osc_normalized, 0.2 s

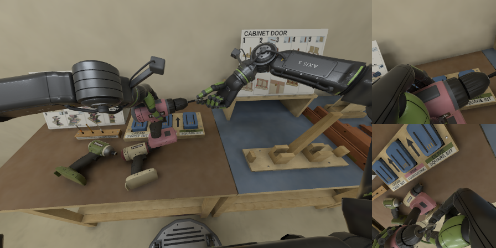R 473 -92 281, -22 97 -11, 11 -8 -99, 1, tips 15 35 125, 16 58 126, 7 44 67, -10 42 59, -21 41 54. L 446 53 265, 14 -37 -92, -98 -18 -7, 44, tips 14 -15 125, 20 -74 125, 3 -72 125, -13 -70 122, -28 -72 109. Base. Camera 105 -8 540, 70 -6 -71, -9 -100 0

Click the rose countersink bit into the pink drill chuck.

[0.000, 0.008, 0.000, 0.000, 0.000, 0.000, 1.00, 0.000, 0.000, 0.000, 0.000, 0.000, 0.000, 0.000, 0.000, 0.000, 0.000, 0.000, 0.000, 0.000, 0.000, 0.000, 0.000, 0.000, 0.000, 0.000, 0.000, 0.000, 0.40, 0.000, 0.000, 0.000, 0.000, 0.000, 0.000, 0.000, 0.000, 0.000, 0.000, 0.000, 0.000, 0.000, 0.000, 0.000, 0.000, 0.000, 0.000]
